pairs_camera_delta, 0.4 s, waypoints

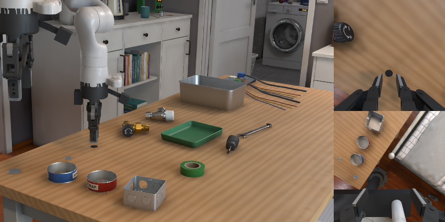R -271 -44 917, -4 96 29, 7 29 -95, 85. L -202 59 1376, -4 96 28, 7 29 -96, 30. Camera 501, 4 -96 -29

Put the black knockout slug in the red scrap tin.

R: position x=+0 y=+0 z=+0 | L: position x=-1 y=+23 z=+7 rotation rx=-0.3 ry=+5.6 rz=+1.5
